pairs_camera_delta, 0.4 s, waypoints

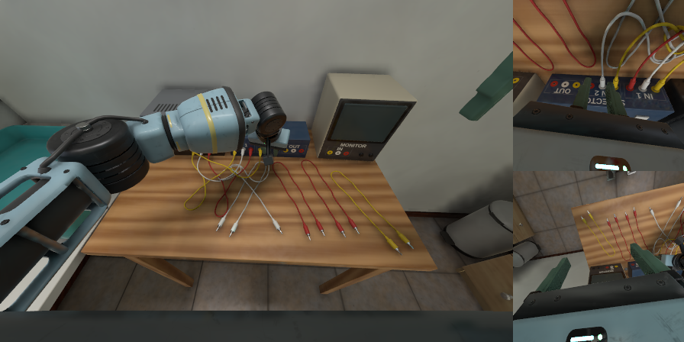R 334 -78 213, 0 66 75, -100 0 0, 110. L 47 -68 587, 11 30 95, -96 -21 18, 28. Base. Head 0 49. Camera 480, 0 -66 -75

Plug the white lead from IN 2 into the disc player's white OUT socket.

R: position x=+0 y=+0 z=+0 | L: position x=+7 y=+40 z=-60 rotation rx=-0.3 ry=+27.1 rz=+30.6 | base forward=+0 left=+0 turn_left=+0.0
